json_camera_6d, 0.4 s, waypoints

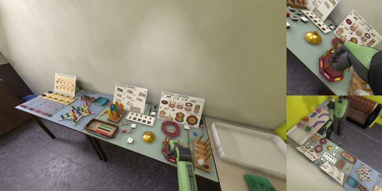R 193 391 670, 0 82 58, 9 -57 81, 0, tips 13 43 123, 26 54 125, 5 50 122, -10 43 56. Base. Camera 1609, 0 -82 -57
{"arm": {"position": [0.193, 0.391, 0.670], "rotation": [-0.996, -0.052, 0.073, 0.089, -0.575, 0.813], "gripper": 0.000, "thumb": [0.013, 0.043, 0.123], "index": [0.026, 0.054, 0.125], "middle": [0.005, 0.050, 0.122], "ring": [-0.010, 0.043, 0.056]}, "base": [0.000, 0.000, 0.000]}

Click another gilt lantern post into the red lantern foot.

{"arm": {"position": [0.194, 0.403, 0.677], "rotation": [-0.996, -0.051, 0.074, 0.090, -0.573, 0.815], "gripper": 0.000, "thumb": [0.018, 0.063, 0.113], "index": [0.021, 0.043, 0.120], "middle": [0.005, 0.045, 0.120], "ring": [-0.010, 0.043, 0.056]}, "base": [0.000, 0.000, 0.000]}
